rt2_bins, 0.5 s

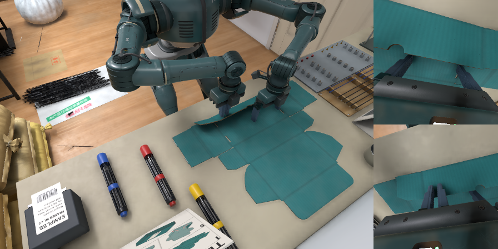R 431 -83 57, 0 0 -100, -1 100 0, 10. L 486 82 15, 1 0 -100, 0 100 0, 110. Base. Camera 819 -449 666, -53 29 -80, 50 87 -1

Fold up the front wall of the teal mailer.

0 83 104 166 148 129 128 255 128 128 128 128 128 128 0 128 128 128
